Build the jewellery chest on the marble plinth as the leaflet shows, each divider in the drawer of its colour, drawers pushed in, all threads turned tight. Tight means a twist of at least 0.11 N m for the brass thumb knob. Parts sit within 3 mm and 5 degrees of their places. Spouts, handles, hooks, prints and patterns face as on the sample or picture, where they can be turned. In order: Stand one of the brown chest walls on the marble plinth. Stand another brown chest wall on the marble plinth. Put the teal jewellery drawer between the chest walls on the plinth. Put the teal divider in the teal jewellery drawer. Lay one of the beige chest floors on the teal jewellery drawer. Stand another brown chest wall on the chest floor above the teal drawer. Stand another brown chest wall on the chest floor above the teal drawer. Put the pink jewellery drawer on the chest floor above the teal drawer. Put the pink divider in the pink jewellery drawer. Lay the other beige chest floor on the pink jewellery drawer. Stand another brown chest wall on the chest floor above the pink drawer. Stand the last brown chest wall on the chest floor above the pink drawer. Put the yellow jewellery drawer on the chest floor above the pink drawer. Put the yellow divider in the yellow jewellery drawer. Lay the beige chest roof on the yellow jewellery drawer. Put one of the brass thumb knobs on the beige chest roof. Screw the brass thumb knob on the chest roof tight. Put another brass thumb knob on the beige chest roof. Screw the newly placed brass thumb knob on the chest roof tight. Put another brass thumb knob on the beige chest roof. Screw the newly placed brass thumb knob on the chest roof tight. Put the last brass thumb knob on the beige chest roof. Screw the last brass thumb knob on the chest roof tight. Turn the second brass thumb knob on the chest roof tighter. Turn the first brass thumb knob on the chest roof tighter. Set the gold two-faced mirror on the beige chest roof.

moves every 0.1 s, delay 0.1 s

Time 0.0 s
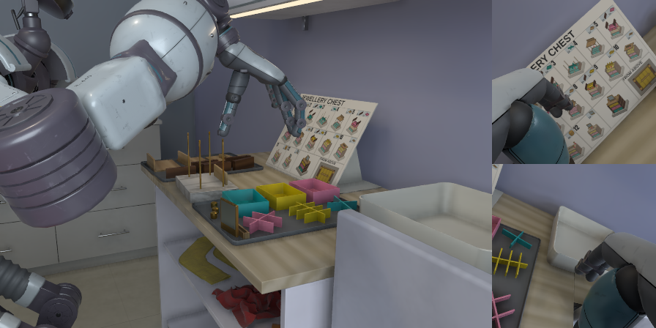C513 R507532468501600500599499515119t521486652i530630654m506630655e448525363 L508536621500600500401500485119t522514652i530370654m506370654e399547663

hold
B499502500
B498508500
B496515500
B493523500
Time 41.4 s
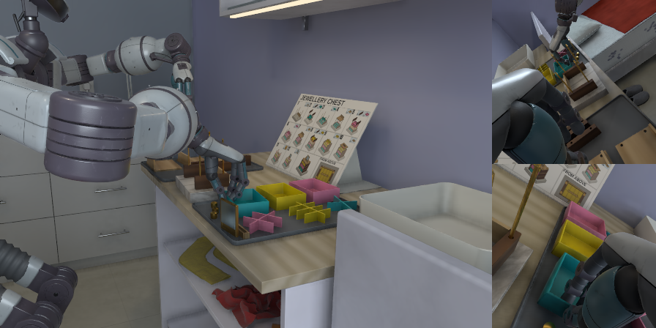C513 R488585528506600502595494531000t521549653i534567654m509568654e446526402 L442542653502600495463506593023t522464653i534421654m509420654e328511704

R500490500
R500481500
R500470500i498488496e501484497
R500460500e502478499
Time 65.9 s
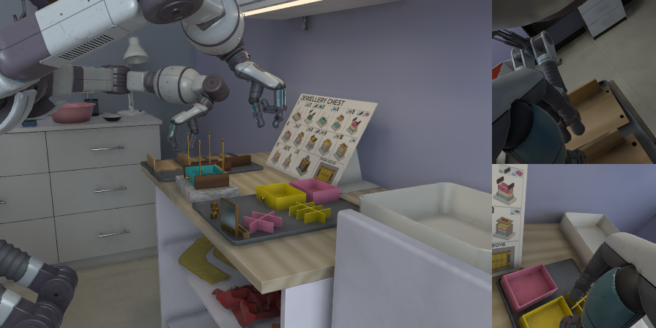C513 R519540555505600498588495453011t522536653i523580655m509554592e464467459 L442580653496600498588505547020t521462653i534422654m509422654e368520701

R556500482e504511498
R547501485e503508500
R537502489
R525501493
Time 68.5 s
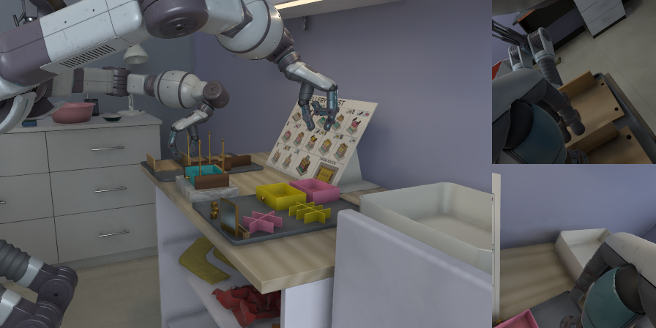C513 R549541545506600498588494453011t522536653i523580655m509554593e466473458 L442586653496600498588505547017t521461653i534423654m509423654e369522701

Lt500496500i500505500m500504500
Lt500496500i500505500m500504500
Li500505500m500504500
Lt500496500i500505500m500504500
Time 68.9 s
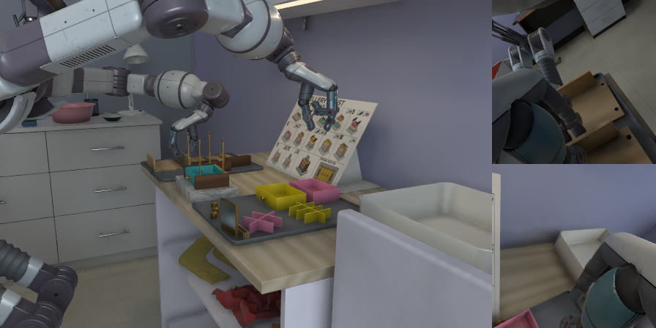C513 R549541545506600498588494453011t522536653i523580655m509554593e466473458 L442586653496600498588505547007t522456653i534429655m509427654e369522701

Lt500496500i499500500m500504500
Lt500501500i500499500m500504500
Lt500497499i499503499m500501499
Lt501488496i499508498m500504497
Lt502479493i498511497m499508496
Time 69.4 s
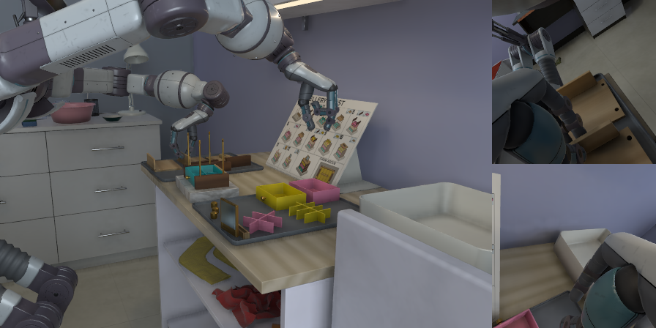C513 R549541545506600498588494453011t522536653i523580655m509554593e466473458 L442586653496600498588505547004t521455653i534430655m509431655e369522701

Lt502477492i498512496m499509496
Lm499510496
hold
Li497512495m499510495
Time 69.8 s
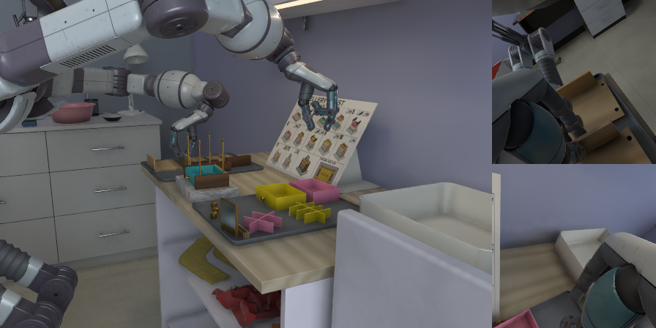C513 R549541545506600498588494453011t522536653i523580655m509554593e466473458 L442586653496600498588505547000t521453653i533432655m509432654e369522701

hold
L500499500
L502493496500496500500
L504484492500491500500
L507473486500485500500
L509463481500479500500
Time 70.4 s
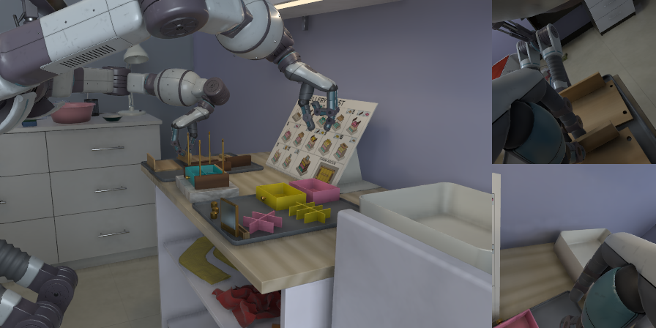C513 R549541545506600498588494453011t522536653i523580655m509554593e466473458 L443582651496600497584505554000t521453653i533432655m509432654e369521701

L512452475500472500500e495487502
L514444471500467499500e494484502
L515439468500465499500e493484502
L515439467500465499500e492484502
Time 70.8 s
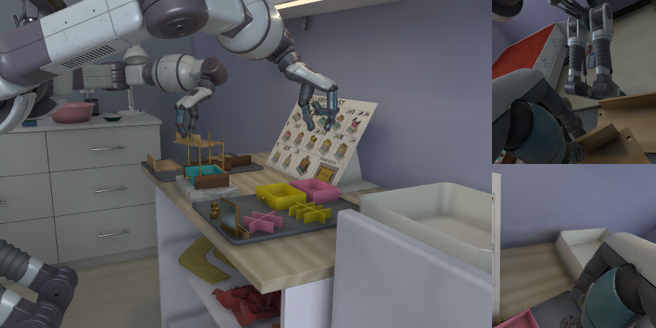C513 R549541545506600498588494453011t522536653i523580655m509554593e466474458 L449562641498600497556504583000t521453653i533432655m509432654e367516701

L515446467500464499500
L515454468500464499500
L515466468500464500500
R500500500 L516475468500464499500
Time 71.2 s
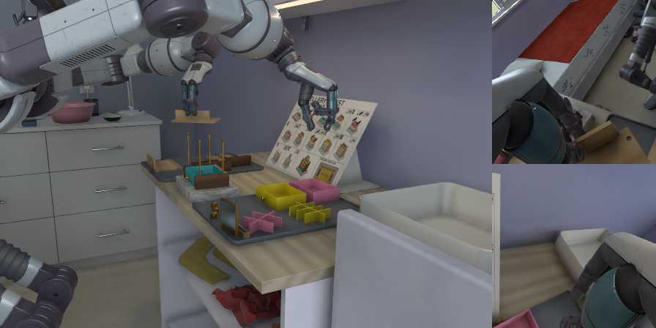C513 R549541545506600498588494453011t522536653i523580655m509554593e466473458 L455541627499600498510502600000t521453653i533432655m509432654e365511702

L516486467500464499500e495493501
L516494467500464499500e495491501
L516499467500464499500
L516500467500464499500
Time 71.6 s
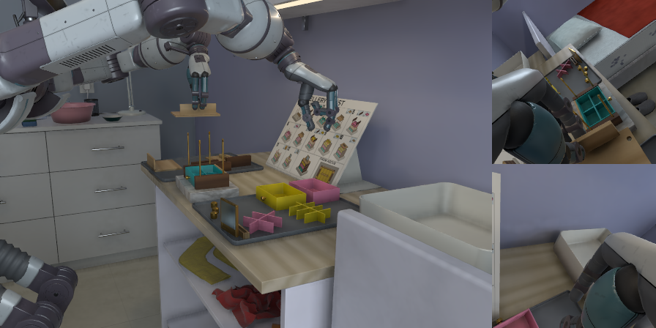C513 R549541545506600498588494453011t522536653i523580655m509554593e466473458 L462535614499600499460501592000t521453653i533432655m509432654e365508702

L516501468500464499500
L516500468500464499500
L517500467500464498500e528488491
L517500467501464499500e537484487
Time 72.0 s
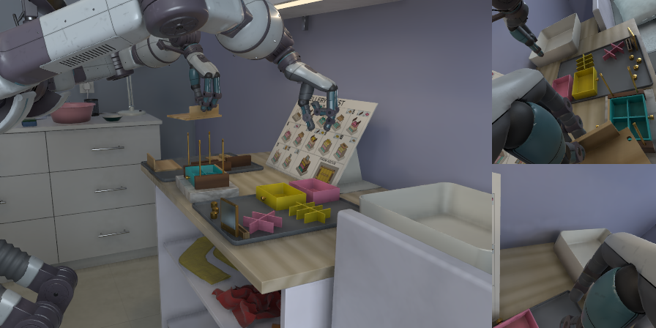C513 R549541545506600498588494453011t522536653i523580655m509554593e466473458 L468535601499600499421500561000t521453653i533432655m509432654e370505700

L516500467501464499500e544480482
L516500467501464499500
L517503467501464499500
L517507468501464499500
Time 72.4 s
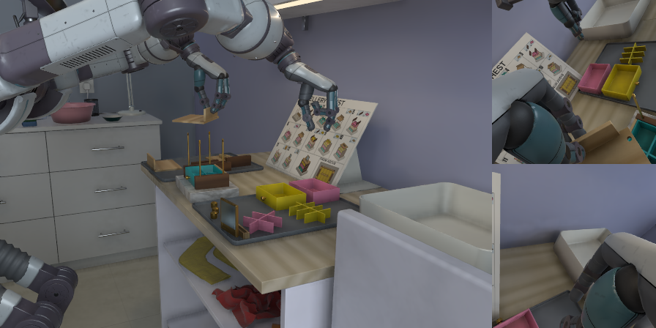C513 R549541545506600498588494453011t522536653i523580655m509554593e466474458 L475535588499600499401500515000t521453653i533432655m509432654e387498693

L515510471501468499500
L512511476501473500500e547487466
L509511482501480500500
L507510487501485500500
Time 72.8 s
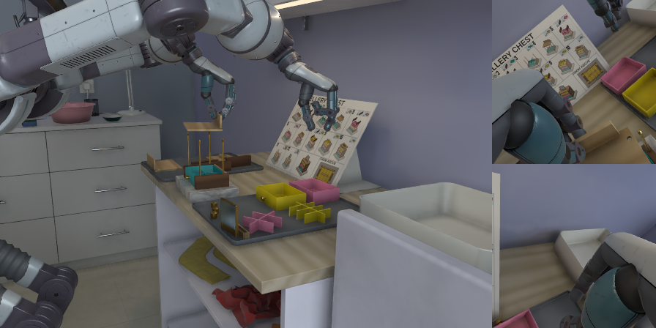C513 R550541545506600498588494453011t522536653i523580655m509554593e466474458 L480540577499600498404499473000t521453653i533432655m509432654e409492680

L504506492501492500500
hold
L500500500
hold
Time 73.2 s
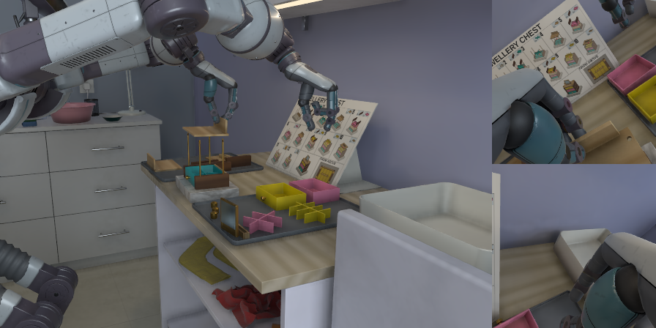C513 R549541545506600498588494453011t522536653i523580655m509554593e466474458 L482542574499600499407499464000t521453653i533433655m509432654e416491674

hold
L500501500
hold
L500502500499499500500
L500503500
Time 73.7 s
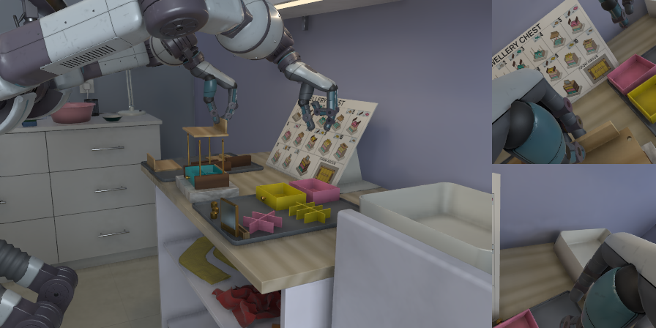C513 R549541545506600498588494453011t522536653i523580655m509554593e466474458 L482542574499600499407499464000t521453653i533433655m509432654e416491674

L500504500
L500505499500500501500
L500505499
L499505499500500499500
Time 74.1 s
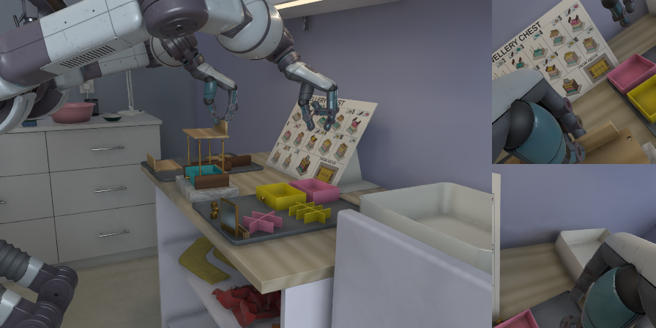C513 R549541545506600498588494453011t522536653i523580655m509554593e466474458 L482544574499600498407499463000t521453653i533433655m509432654e417492674

L499504500
L499504500501500498500
L499503500501500498500
L499502499501500498500
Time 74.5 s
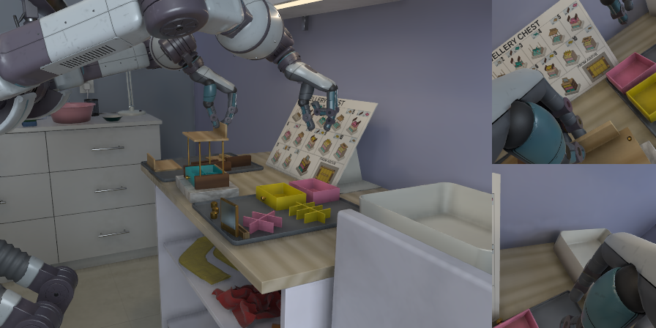C513 R549541545506600498588494453011t522536653i523580655m509554593e466474458 L482545574501600499407500463000t521453653i533433655m509432654e417493674

hold
L500500500
hold
Lt503478491m499509496
L500500500
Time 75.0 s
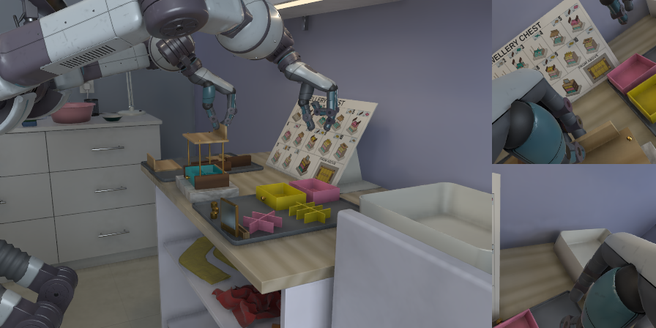C513 R549541545506600498588494453011t522536653i523580655m509554593e466474458 L481546574503600500407502463000t521453653i533433655m509432654e417494674

L500504500
L500508500
L500515500e501504500
L500520500e501505499
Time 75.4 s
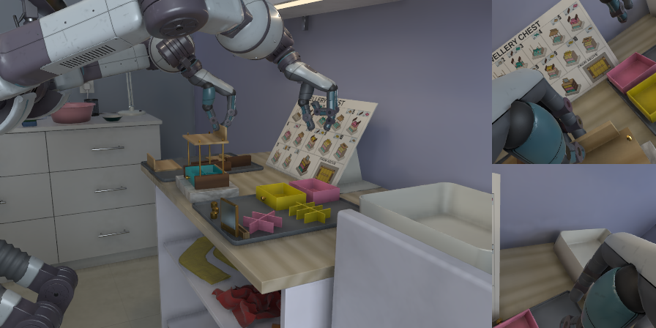C513 R549541545506600498588494453011t522536653i523580655m509554593e466474458 L481548574503600500407502463000t521453653i533433655m508432654e417495674

L500526500
L500530499
L500531500
L500529500
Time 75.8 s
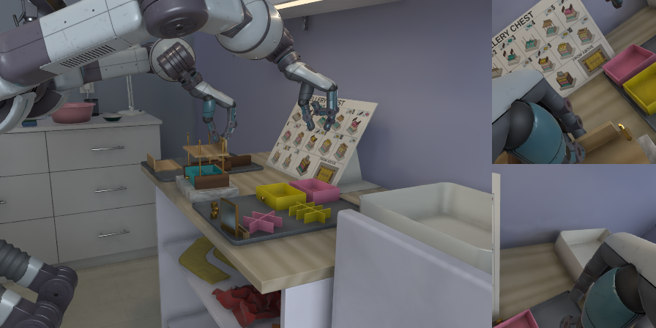C513 R549541545506600498588494453011t522536653i523580655m509554593e466473458 L481558574503600500407502463000t521453653i533433655m508432654e418499674

L500523500e502510499
L499519500
L500512500
L500508500
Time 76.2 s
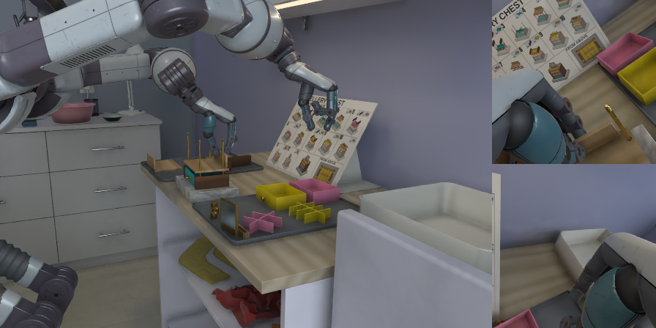C513 R549541545506600498588494453011t522536653i523580655m509554593e466473458 L481568574503600500407502463000t521453653i533433655m508432654e419504674

hold
hold
Lt503482494i499509497m500507497
L500500500t501493498i500504499m500503499
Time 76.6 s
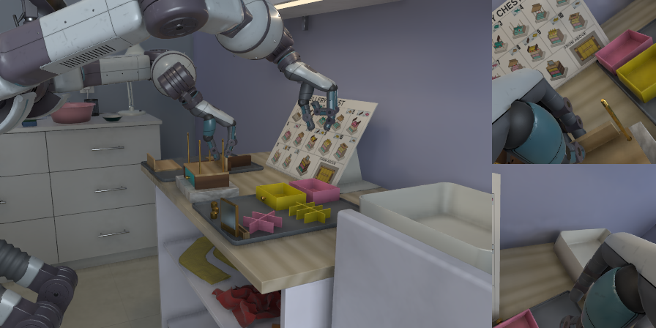C513 R549541545506600498588494453011t522536653i523580655m509554593e466473458 L481570574503600500407502463001t521453653i534432655m508432654e419505674

L500499500t500501500i499500500m499500500
Li499499500m500499500
L500498500
L500495500t500500499i500499500m500499500
L500488500t500502500i500497500m500497500
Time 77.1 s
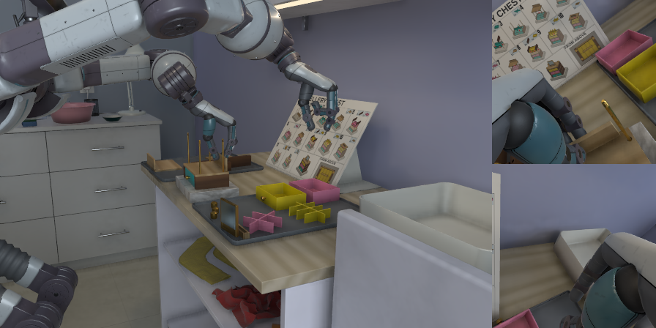C513 R549541545506600498588494453011t522536653i523580655m509554593e466473458 L481569574503600500407502463004t521455653i533431655m508430654e419505674

L500481500t500506500i500490500m500493500
L500472500t500507500i500491499m500493500e498483499
L500465500t500505500i501495499m501495500e497480500
L500460500i501499500e497478499
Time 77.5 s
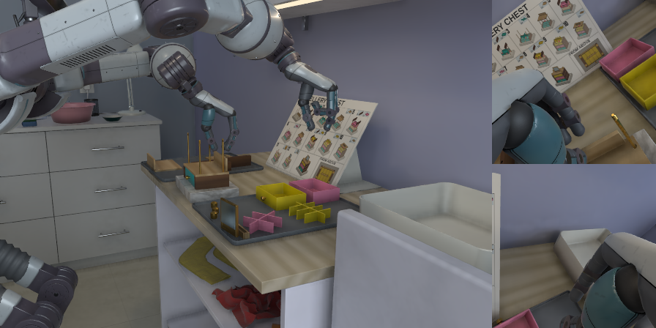C513 R549541545506600498588494453011t522536653i523580655m509554593e466473458 L481560574503600500407502463018t521461653i533422654m508423654e418502674

L500462500e496480500
L500469500
L500477500
L500488500
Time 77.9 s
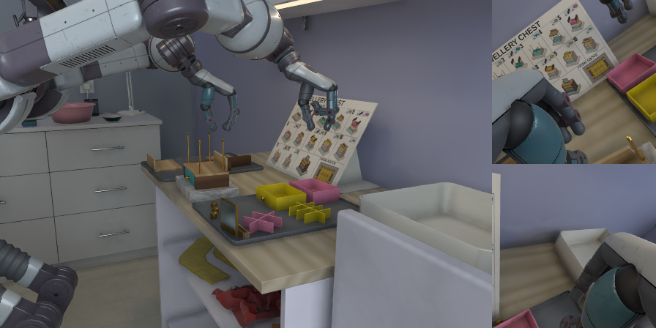C513 R549541545506600498588494453011t522536653i523580655m509554593e466473458 L481546574503600500407502463020t521462653i534422655m509422654e417493674

L500496500
hold
hold
Lt501501501i500497501
Lt500512503i498485503m499509493
